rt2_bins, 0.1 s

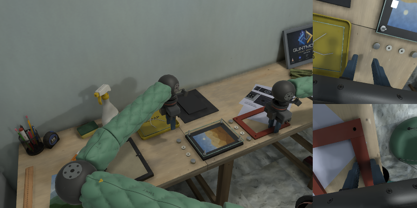R 543 -228 13, 0 0 -100, -100 4 0, 26. L 729 206 92, 0 0 -100, -100 4 0, 33. Camera -35 563 844, 75 -29 -60, -42 -90 -9

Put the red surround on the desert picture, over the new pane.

0 128 128 130 128 128 128 255 128 128 128 128 128 128 179
